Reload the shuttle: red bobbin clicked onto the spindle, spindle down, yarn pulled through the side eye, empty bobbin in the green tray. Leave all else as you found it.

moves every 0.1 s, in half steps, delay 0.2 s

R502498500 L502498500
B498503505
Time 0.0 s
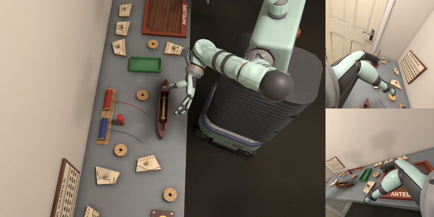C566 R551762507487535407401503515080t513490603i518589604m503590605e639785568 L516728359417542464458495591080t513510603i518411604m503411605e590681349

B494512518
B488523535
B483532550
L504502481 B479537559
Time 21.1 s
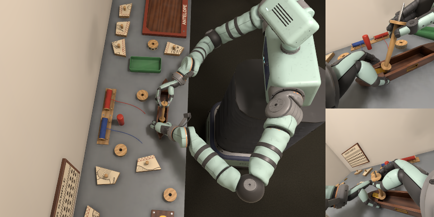C566 R513775376494530405400500506007t513530604i518550605m503549606e575792475 L511799365503585553600500494041t512486605i517433605m503433605e583743288

R501488471532500498500i500499500e447428480 Lt502484497i499511499m500507499
R502490477526500499500e459438479 Lt502490499i500507500m500505500
R503492485520500500500e474454483 Lt502483497i500512498m500507499
R503490493e486474491 Lt503470492i499520496m500511498
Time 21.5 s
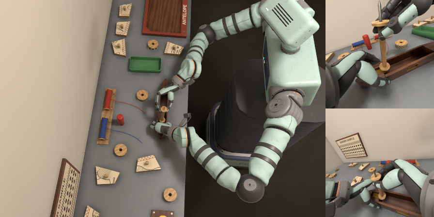C566 R512773369495552415400500506006t513530604i518549605m503549606e564778471 L511799365503585553600500494042t513488605i518433605m503433605e583743288

R504488499 Lt505453480i499530490m501517495
R502484502 L502500502t507445469i499538485m501521493
R502478502 Lt507445468i499538484
R505478503 L503500504t507445468m500522493
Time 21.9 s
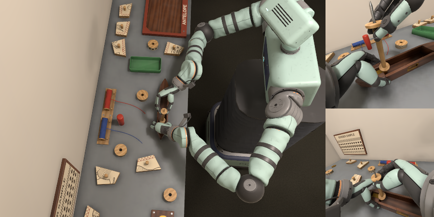C566 R512773368495558419400500506007t512530604i518550605m503548606e560772469 L511799365503585553600500494041t513488604i518434605m504434605e583743288

R502476502 Lt506449473i499535486m500520493
R500468502 Lt505454479i498531490m500517495
R502460502 Lt503460485i499526493m501515496
R504448501 L500498502t502467490i501521495m501512497
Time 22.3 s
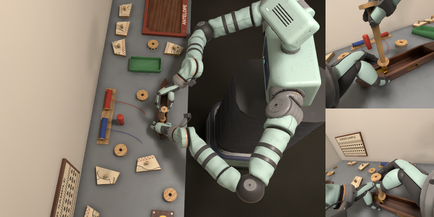C566 R512768368495558419400500506007t513530604i518550605m503548606e559770469 L511799365503585553600500494040t514487605i517434605m503434605e583744288

R502436502 L500496502t501475494i502516497m501509498
R502434502e482456493 Lt500483497i500511499m501506499
R502432502 L503496504t499488498i500507499m500504499
R503430504 Lt499487498
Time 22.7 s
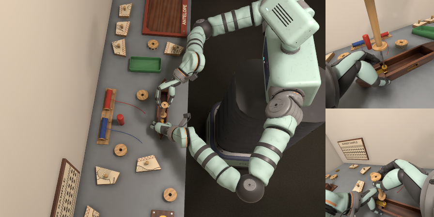C566 R512756368495558419400500506007t513530604i518550605m503548606e557765467 L511799365503585553600500494042t513488605i518434605m503434605e583744288

R503434504 Lt500477496i499514498m500508499
R502448502 Lt503461487i499525494m501514497
R502464502 Lt506446472i499537486m501521493
R502480502500500500500 Lt507445468i499539484m501523492
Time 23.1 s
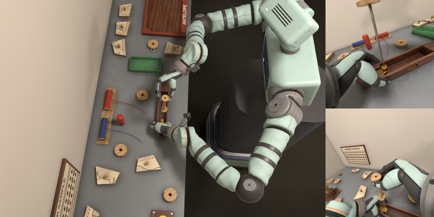C566 R512742368495558419400500506006t513530604i518550605m503548606e554755466 L511799365503585553600500494042t513488605i517433605m503433606e583744288

Li499539483
Lt507448471i498537485m500522492
Lt506452477i498533488m500519494
Lt504458483i498529491m500517495
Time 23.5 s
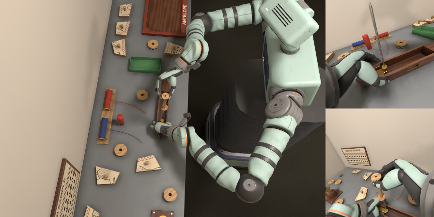C566 R512739368495558419400500506006t513530604i518550605m503548606e553752465 L511799365503585553600500494040t513487605i519434605m504434606e583744288

Lt503465488i497524494m500514496
Lt502472492i497519496m500511497
Lt502480496i499513498m500508498
R502496508502498502500 Lt501489499i500507499m500504499
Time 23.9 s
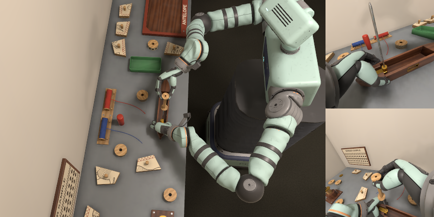C566 R512739368495558419400500506006t513530604i518550605m503548606e553752465 L511799365503585553600500494041t513487605i518434605m503434606e583744288

R499494516505494505500 Lt500499500i501500500m500501500
R498492531510486510500 L502492500t499500500i500499500m500499500
R495492548515478515500 L503486495i500498500m500498500
R491494561520472520500 L502476489t500500499i500498500m500497500
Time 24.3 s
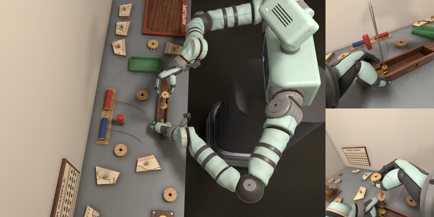C566 R512739370496560420400497503006t513530604i518550605m503548606e553752466 L511799365503585553600500494044t513490605i518433605m503433606e583744288

R489500567525468526500 L501464484t500501500i500498500m500497500
R489508567530466527500 L492452479494500501500t501509499i500493500m500493500
R490516565530464527500 L479440476487500505500i500491500m500492500
R491524561530462527500 L464434481479498506500t500504500i500494500m500495500
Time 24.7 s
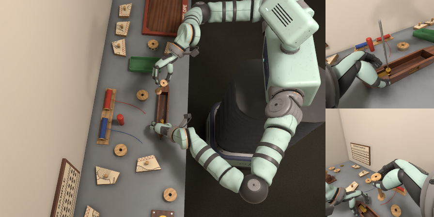C566 R510740383501573432404482479006t513530604i518550605m503548606e552750478 L511793362503585553600500494048t512491604i518430606m503430606e585739287

R493530556530462527500 L445432490471498508500i499500500m500500499
R493534556530464527500 L431440510469498510500t500498501i500503500m500503500
R492534554528464527500 L423458535471498510500i500503500
R492536554528464527500 L420478560475498509500
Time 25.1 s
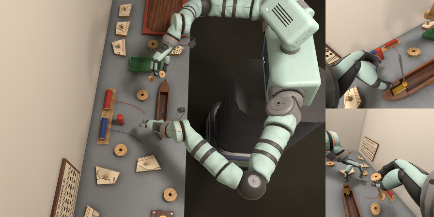C566 R508747397501587451419472448006t513530604i518550605m503548606e554750489 L500780358498593537600504495060t512497604i518424606m503425605e581734289

R494536554530464527500 L418494579479498508500t500499500
R494536554530464527500 L416502590481498508500e407518606
R495534556530462527500 L414504594483498507500
R497536556530464527500 L418506591483498507500
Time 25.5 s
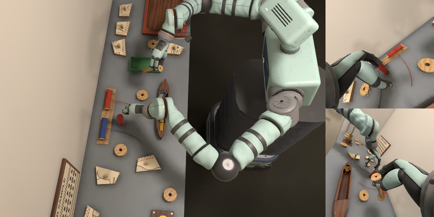C566 R506755408495595468440472425006t513530604i518550605m503548606e556752496 L484776369493597522600508495057t513496605i518426606m503427606e563738304

R496538554530466527500 L421512585483498507500
R496540554527466525500 L426518571485498507500
R494546554525470522500 L436520557489500506500
R494552554520476519500 L451520542491500506500
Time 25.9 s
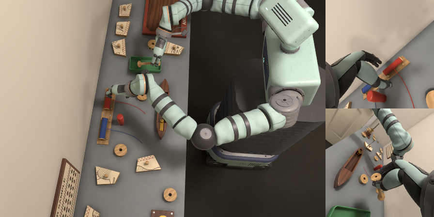C566 R504764421481597487468481407006t513530604i518550605m503548606e559754501 L465779388490599509599511494056t513495605i518426606m503427606e547740331

R494558554515480515500 L468516525493498505500
R495558548513484512500 L484508513
R496550542512488510500
R498540533510492508500
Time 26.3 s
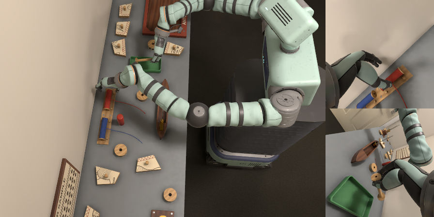C566 R501778435467595497491494401006t513530604i518550605m503548606e564760507 L453783398487599501599513494056t513495605i518426606m503427606e543741351

R498526523505494505500 L504498497
R500514512502496502500
hold
hold
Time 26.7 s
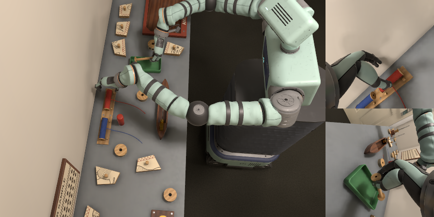C566 R500786442463593500497499400006t513530604i518550605m503548606e568764510 L452783398486599501599514494056t513495605i518426606m503427606e543742353

hold
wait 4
R501496496 L506496497
L507496497
hold
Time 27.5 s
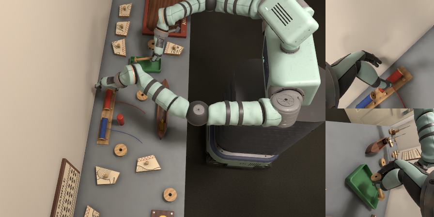C566 R500786442463593500498500400006t513530604i518550605m503548606e568765510 L452784398486599501599514494056t513495605i518426606m503427606e543742353

hold
hold
Le498492511
Le498478509
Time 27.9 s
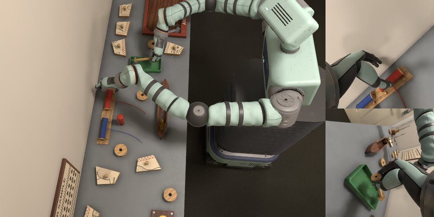C566 R500786442463593501498500400006t513530604i518550605m503548606e568764510 L453784398486599501599514494056t513495605i518426606m503427606e543742352

Le498470511
Le498470513
Le499472515
Le499474516
